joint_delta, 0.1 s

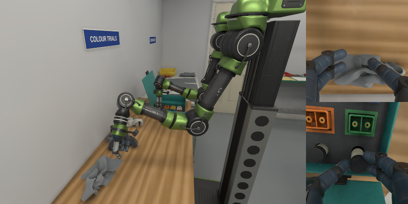R joints -2 4 107 -40 -100 -110, 493 -276 952, 1 0 -100, -18 98 0, 19, tips 0 -18 145, 12 18 147, -12 19 146. L joints 13 17 99 -38 -98 -120, 543 401 1000, -1 0 -100, 9 100 0, 33, tips 0 26 145, 12 -25 146, -12 -24 146. Torso joints 719. Base. Camera 276 944 1494, 20 -90 -38, -98 -21 0

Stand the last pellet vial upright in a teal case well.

R499497492501508507485t500508497i500493498m500494498 L500500500500500500501t500500500i500500500m500500500 B500500500
